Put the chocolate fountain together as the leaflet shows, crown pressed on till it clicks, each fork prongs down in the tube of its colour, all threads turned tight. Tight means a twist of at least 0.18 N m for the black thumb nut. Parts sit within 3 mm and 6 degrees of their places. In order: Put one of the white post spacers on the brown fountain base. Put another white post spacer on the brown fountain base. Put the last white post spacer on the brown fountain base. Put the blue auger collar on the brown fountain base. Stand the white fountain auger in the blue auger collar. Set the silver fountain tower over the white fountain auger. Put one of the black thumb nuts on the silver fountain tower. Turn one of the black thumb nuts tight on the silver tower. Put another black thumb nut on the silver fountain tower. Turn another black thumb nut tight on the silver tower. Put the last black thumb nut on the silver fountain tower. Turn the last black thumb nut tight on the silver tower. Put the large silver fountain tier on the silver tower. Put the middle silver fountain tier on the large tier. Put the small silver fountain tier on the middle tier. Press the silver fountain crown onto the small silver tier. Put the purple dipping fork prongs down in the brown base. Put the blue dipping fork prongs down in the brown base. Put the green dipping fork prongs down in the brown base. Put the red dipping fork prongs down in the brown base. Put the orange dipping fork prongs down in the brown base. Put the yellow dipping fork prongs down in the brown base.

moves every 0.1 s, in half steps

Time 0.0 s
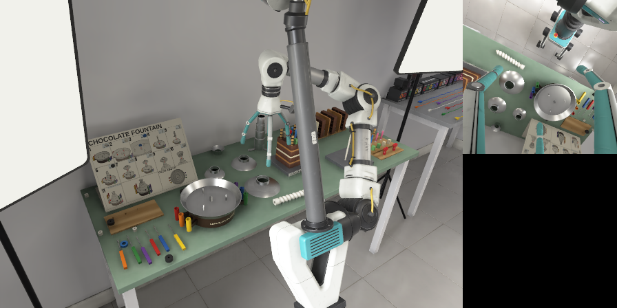C531 R533645499500600500412500453175t500404700i583548700m417548700e614606514

R499498497
B503503504
B510511514
B518523528
B526534540
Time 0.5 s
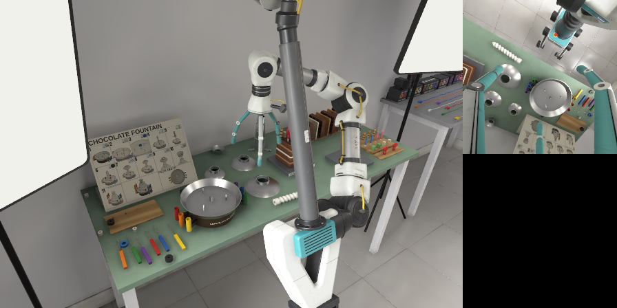C531 R521645499499600499415499448175t500404700i583548700m417548700e602606517

B532542550
B536547556
B537548557
B535544555
B531538549
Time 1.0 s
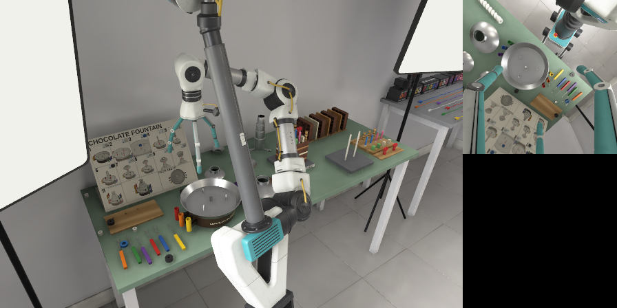C531 R467645487501600500427500431175t500404700i583548700m417548700e546605523

B525531540
B517521528
B508510514
hold
hold
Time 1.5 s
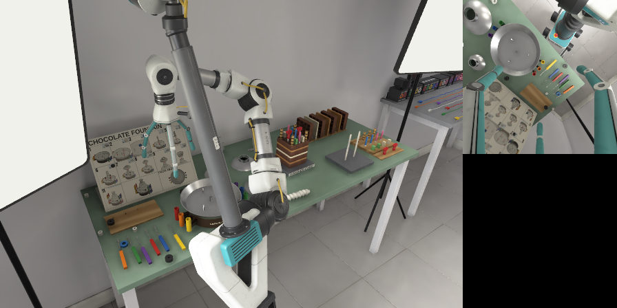C531 R452645481500600500432500427175t500404700i583548700m417548700e525606524

hold
hold
hold
hold
hold
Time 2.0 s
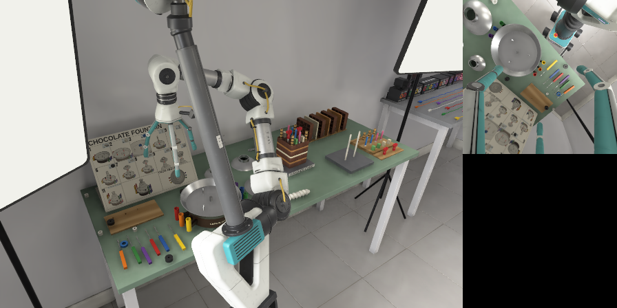C531 R453645482500600500432500427175t500404700i583548700m417548700e524606524

hold
hold
R495508497t500501500i499500500m501500500
R487520495500498500500t500507500i494497500m506497500
R473540495500496500500t500512500i490494500m510494500
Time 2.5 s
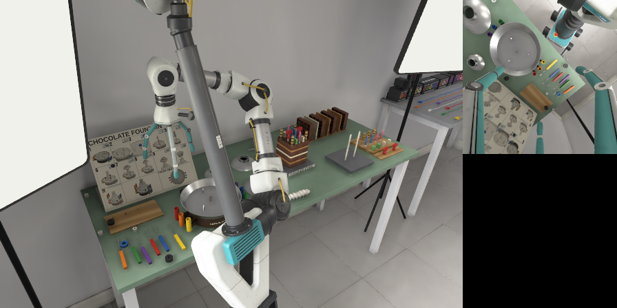C531 R451647482500600500432500426170t500409700i579546700m421546700e523606524

R462554495500494500500t500511500i490494500m510494500
R455566494500494500500t500511500i491494500m509494500
R454570493500494500500t500511500i491494500m509494500
R452572492500494500500t500511500i491495500m509495500
R454572493500494500500t500511500i490495500m510495500
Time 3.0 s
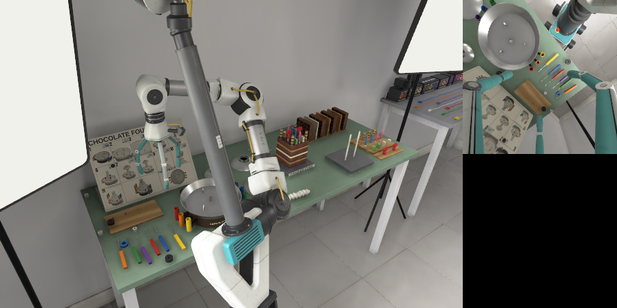C531 R442662482501600500436500423132t500428700i563536700m437536700e516610527

R453572495502494501500t500511500i490495500m510495500
R454572493502494501500t500511500i490495500m510495500
R453572495501494503500t500511500i490494500m510494500
R454572493499494502500t500511500i490494500m510494500
R453572495500494500500t500511500i490494500m510494500e460526506
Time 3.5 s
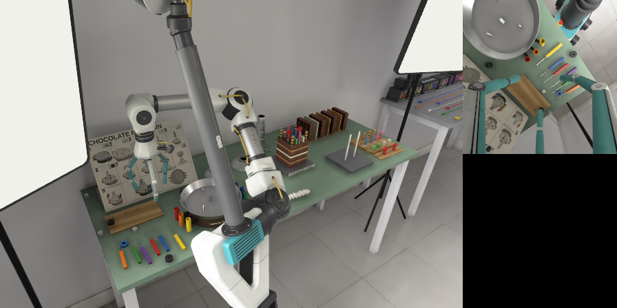C531 R432678481500600500439500420096t500446700i547527700m453527700e507616528

R454572493500494500500t500512500i490494500m510494500
R454572493500494500500t500512500i490494500m510494500
R455574494500494500500t500512500i490494500m510494500
R456574497502494501500t500512500i490494500m510494500
R455574494501494503500t500512500i489494500m511494500
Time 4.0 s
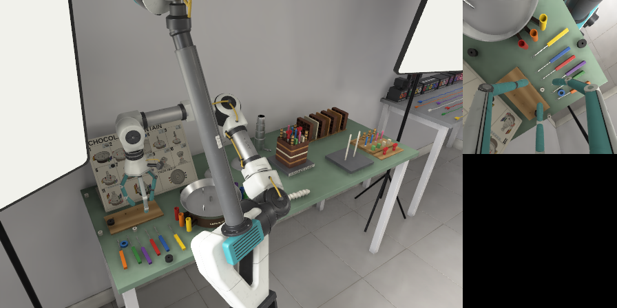C531 R422694481501600500443501418058t500466700i531518700m469518700e497621528

R455572494501494503500t500513500i489494500m511494500
R458574493499494502500t500513500i489494500m511494500
R460574494500494500500t500506500i490494500m510494500
R464572494t500504500i495497500m505497500
R472560496t500504499i496498499m504498499
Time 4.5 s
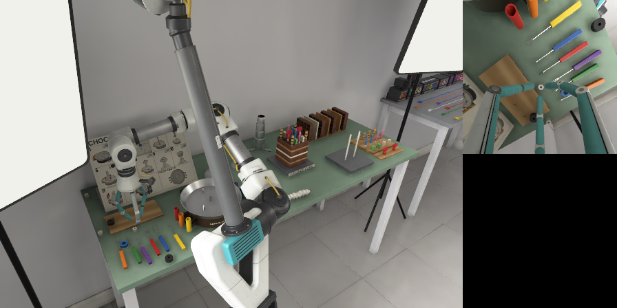C531 R413710480501600500446500416027t500480700i517510700m483510700e488629528

R482544495499498502500t500502500i499499500m501499500
R492524498
Rt500499500
R499502497502500501500
hold
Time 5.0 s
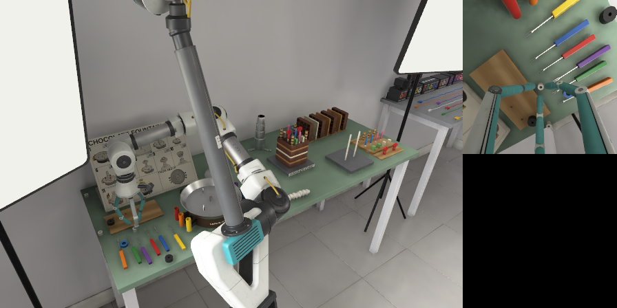C531 R411715480500600500447500415025t500481699i516509700m484509700e485632529

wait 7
R500496496
hold
R500496496
hold
hold
R499504497
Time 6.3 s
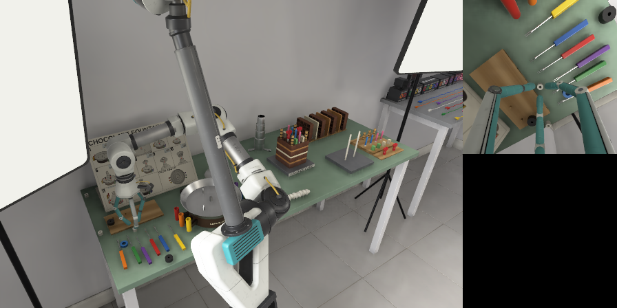C531 R411715479500600500447500415025t500481699i516509700m484509700e485632528

R498512495
R498522495
R498528495
R497526496
R499522497t500502500i497498500m503498500
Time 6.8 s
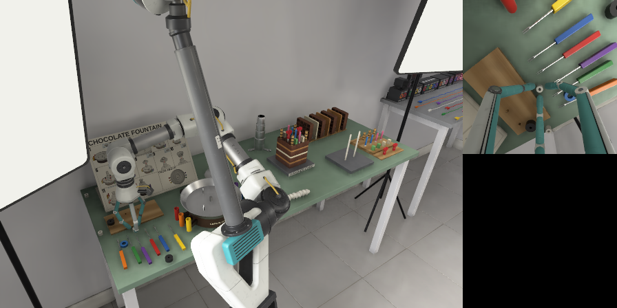C531 R411720479500600500447500415025t500481699i516509700m484509700e484634528

R499516497t500505500i495497500m505497500
Ri495497500m505497500
Rt500501500i498499499m502499499
R500500496t500505498i493496497m507496497
Rt500509497i489493495m511493495
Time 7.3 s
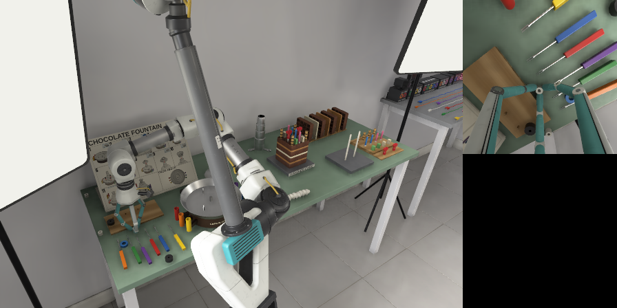C531 R411722479500600500447500415012t500487699i510506699m490506699e483635529

hold
R501498498t500507498i491495497m509494497
hold
R501494498
R501488498
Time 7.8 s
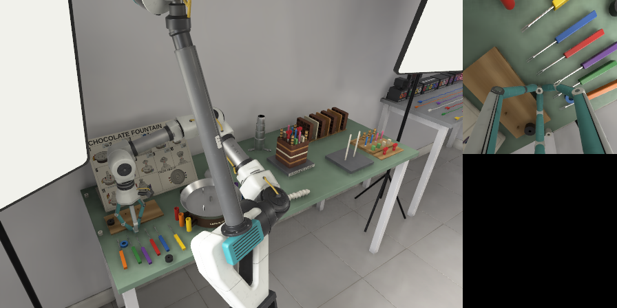C531 R411721479500600500447500415011t500487699i509506699m490506699e483635529

R499478497
R499470497
R505452498500498500500
R512430502
R530408507500494500500e539464503
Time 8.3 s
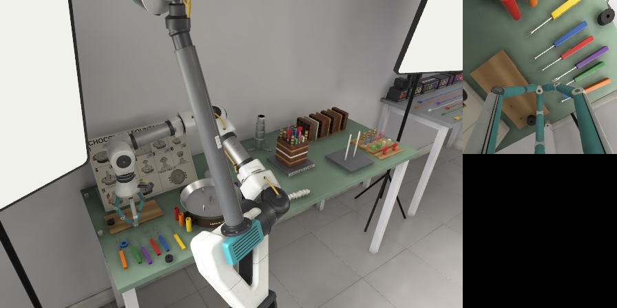C531 R412712479500600500448500415011t500487699i509506699m490506699e485632528

R553400515500488500500e560460512
R585404523501482498500
R614414532501476498500
R636432539499472497500
R646450545498468499500
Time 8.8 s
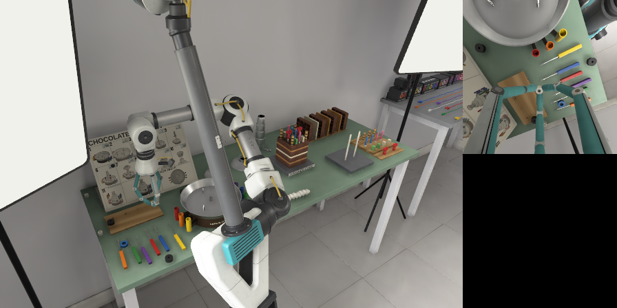C531 R430695485500600500460500409011t500487699i509506699m490506699e505624534

R652466546498468499500
R657478546501466498500e648530546
R657488546501466498500
R657496546501466498500i492494497
R655504545501468498500
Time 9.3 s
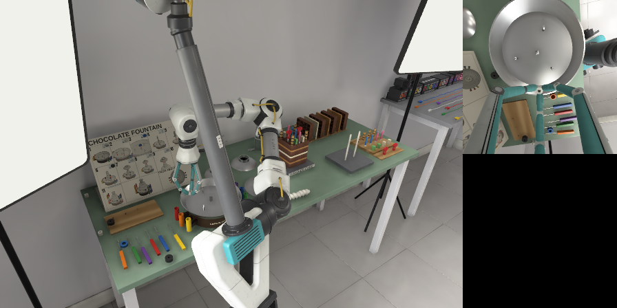C531 R467690497499600500486499401011t500487699i510505699m490506699e538632544

R654512547502468496500
R644520541502470496500
R626526536500472496500e637582495
R595528526499478497500
R562526515501486498500
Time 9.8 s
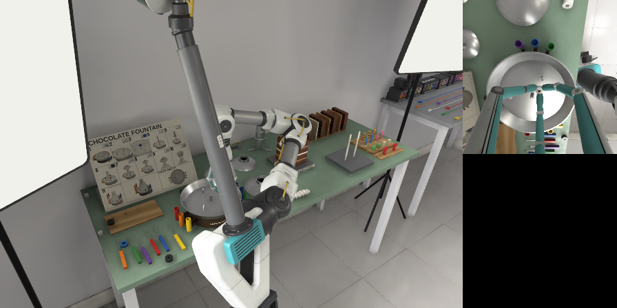C531 R494696505499600499506499400011t500487699i510505699m491505699e568648545

R535518507501492498500
hold
R504502497
hold
hold
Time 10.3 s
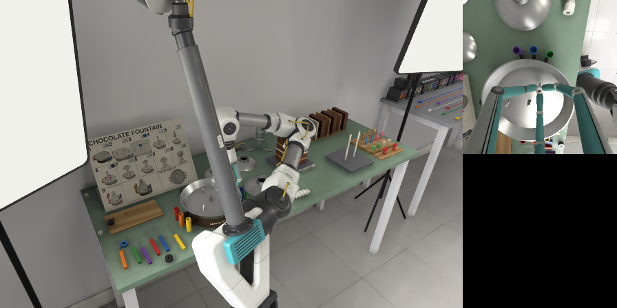C531 R498698506500600500509500400011t500487699i510505699m491505699e573652544

hold
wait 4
R500504496502500501500
R501512494
R501518494
R500518496
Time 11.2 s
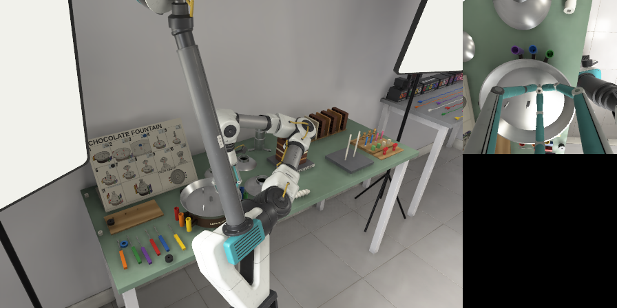C531 R498700506500600500509500400011t500487699i510505699m491505699e573652544

R499512497
hold
hold
Rm508493496
hold
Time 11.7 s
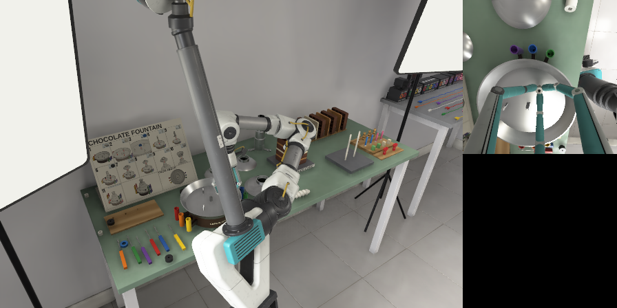C531 R497701506500600500509500400011t500487699i510505699m491505699e573653544

hold
R500506496
R500514496
R499522497
R499522497t500505499i493496498m506495498
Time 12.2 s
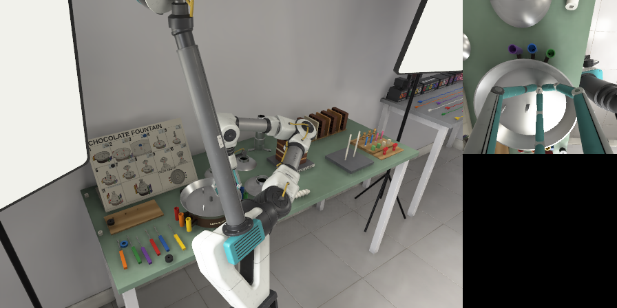C531 R497704506500600500509500400011t500487699i510505699m490505699e573654544

R499518497t500502499i498499499m502498499
Rt500499500i501500500m499500500
Rt500499500i501501500m499501500
Rt500498500i502501500m499501500
Rt500498500i502501500m498501500
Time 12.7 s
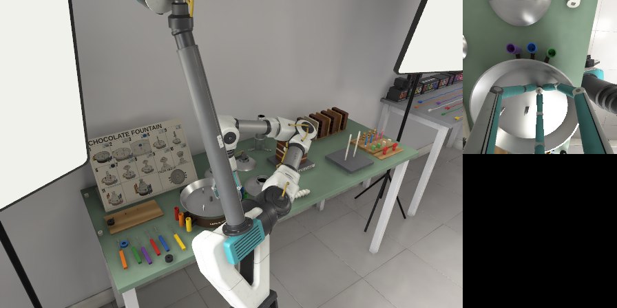C531 R497706506500600500509500400015t500484699i512507699m488506699e574655544

Rt500497500i503501500
Rt500498500i503502500m497502500
Ri503502500m497502500
R500492496t500499500
R500480496
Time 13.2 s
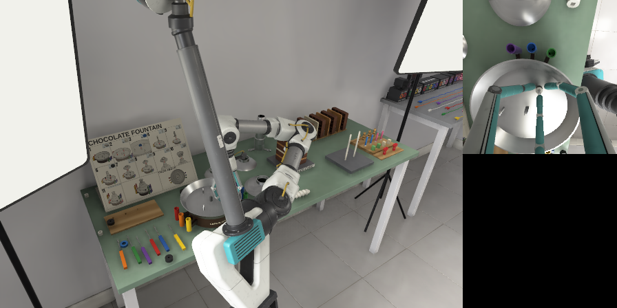C531 R497706506500600500509500400023t500482699i516509699m485509699e574655544

R493462496m499501500
R482444495
R457438488500502500500i499499500m501499500e452452504
R425440480498502499500t500505499i493496498m507496498
R390450472496504498500t500500501i499500500m501500500
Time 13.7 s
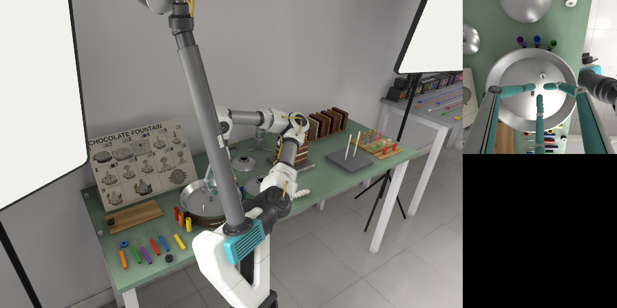C531 R489695504500600500508500400017t500484699i512507698m488507698e565647545

R363464467495504497500t500504499i495497499m505498499
R347480463495504497500t500499501i503502502m497502502
R339492461494504499500e351452494
R338502460496504500500t500498501i504502501
R338508460495506502500
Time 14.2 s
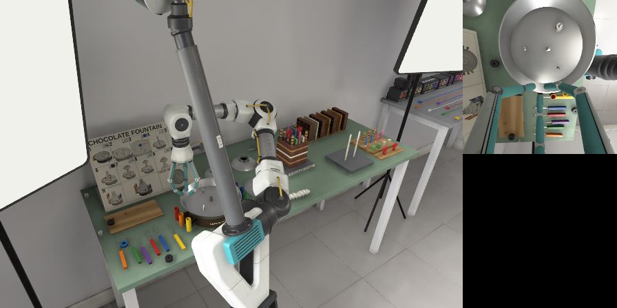C531 R456692496503600496504495400021t500483700i515508700m486509700e532634545

R338512460495506502500m499500500
R339518461493506501500
R341522462494504499500
R342526460496504500500e363508451
R342532460496504500500
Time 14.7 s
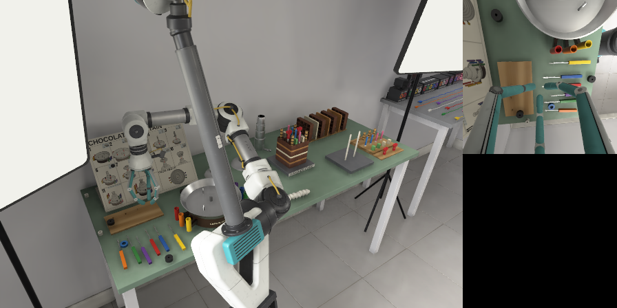C531 R421697488505599491501491400022t500483700i515509700m485509700e499632537

R343536458496506500500
R345542459495504502500
R347548458495504502500
R360552461495504502500
R381554463497504501500
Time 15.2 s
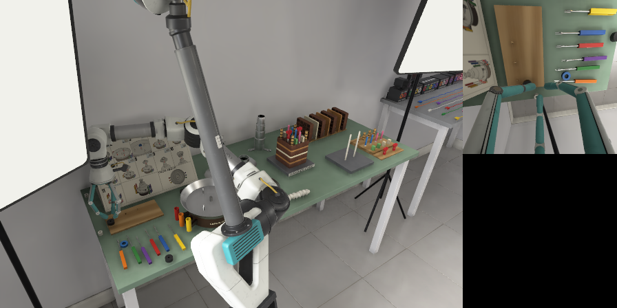C531 R388707480506599486497486401022t500483700i515509700m485509700e471640521

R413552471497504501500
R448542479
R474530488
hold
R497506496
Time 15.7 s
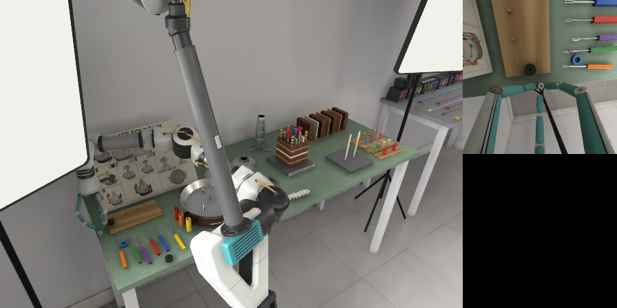C531 R379714476505599485496485401022t500483700i515509700m485509700e461647513

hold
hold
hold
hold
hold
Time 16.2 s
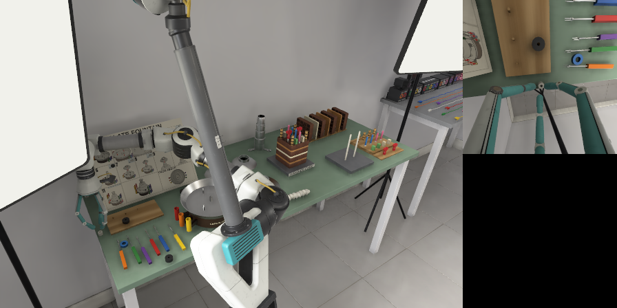C531 R379714476505599485496485401022t500483700i515509700m485509700e461647513

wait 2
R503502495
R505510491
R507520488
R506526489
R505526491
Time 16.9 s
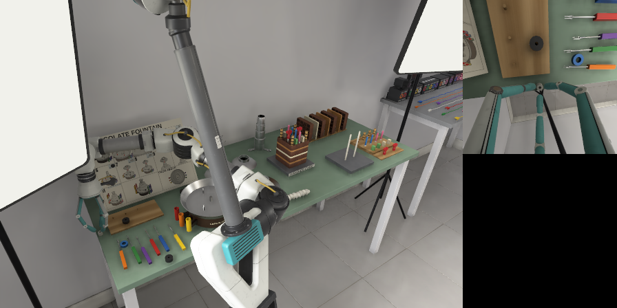C531 R380717475505599485496485401022t500483700i515509700m485509700e461648514

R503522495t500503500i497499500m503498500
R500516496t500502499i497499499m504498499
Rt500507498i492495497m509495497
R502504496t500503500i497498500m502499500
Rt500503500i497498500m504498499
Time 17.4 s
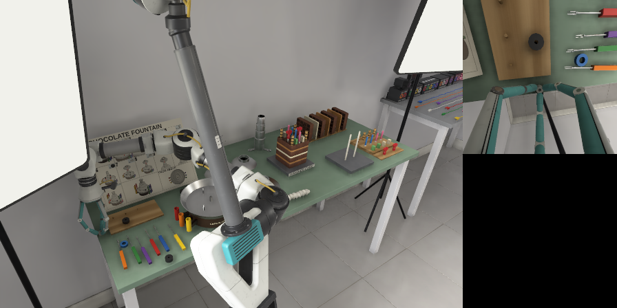C531 R380721474505599485496485401013t500487699i511507698m490506699e461649515

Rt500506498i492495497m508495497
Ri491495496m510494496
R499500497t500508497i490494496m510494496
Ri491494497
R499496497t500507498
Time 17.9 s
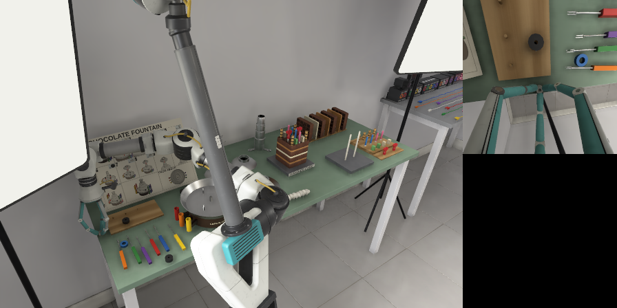C531 R380721475505599485496485401011t500488698i510506698m491506699e461650515

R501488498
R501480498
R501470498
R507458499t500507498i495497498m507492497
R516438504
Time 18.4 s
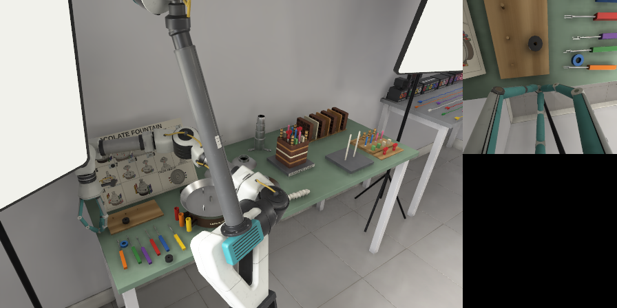C531 R380718475505599485496485401008t500488698i508504698m492507698e461648514

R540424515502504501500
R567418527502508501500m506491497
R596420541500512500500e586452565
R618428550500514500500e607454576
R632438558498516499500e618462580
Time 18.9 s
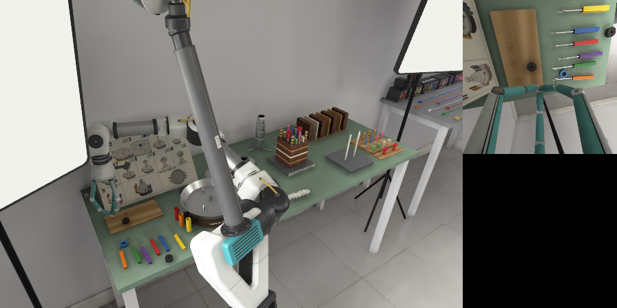C531 R395701481503599485490486402008t500488699i507504698m491505699e476637524

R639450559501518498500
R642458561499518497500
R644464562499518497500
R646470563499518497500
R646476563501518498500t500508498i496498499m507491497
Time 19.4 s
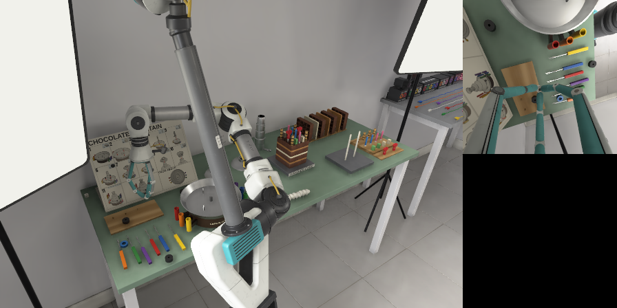C531 R422692494501599485478486404008t500488699i507505698m491505699e506633540

R646484563501518498500e648516542
R646488563501516498500e654526535
R644496562499516497500t500507498i497498499m506491497e654534526
R642504561499516497500t500505498i499499499m504493497
R632514555499516497500t500503499i501500500m503495498
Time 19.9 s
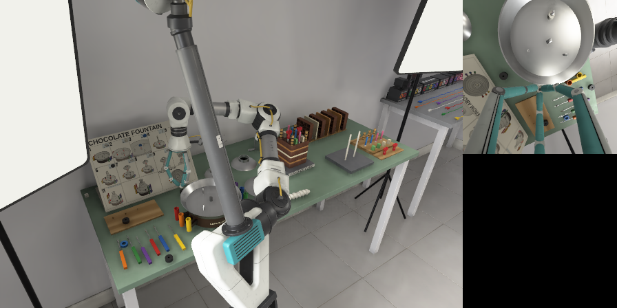C531 R457690510499599485465485408007t500490698i509505699m491502699e540638547

R613524548501514498500t500501500m503501499
R581530535501510498500i498498499m503502500
R550532520501506498500
R525524509t500502500i496498499m503500500
Ri497498499
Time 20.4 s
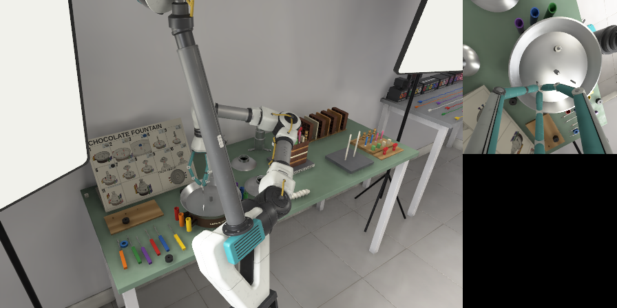C531 R474696517498599485458485410008t500490699i510505699m492503699e559648548

Rt500501500i498499500m502501500
Rt500499500m501501500
Ri499499500m500501500
Ri499500499
R500498496
